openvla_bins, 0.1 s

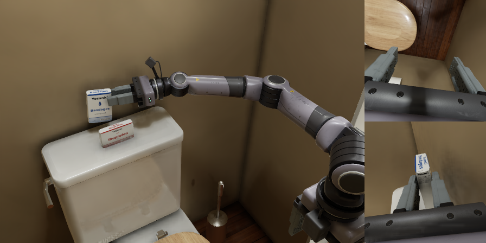R -210 -71 1159, -96 20 -18, -27 -63 73, 25. L 226 214 653, 0 76 65, 49 57 -66, 94. Camera 835, 0 -76 -65

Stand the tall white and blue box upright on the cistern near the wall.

141 127 139 129 128 123 62 128 128 128 128 128 128 255
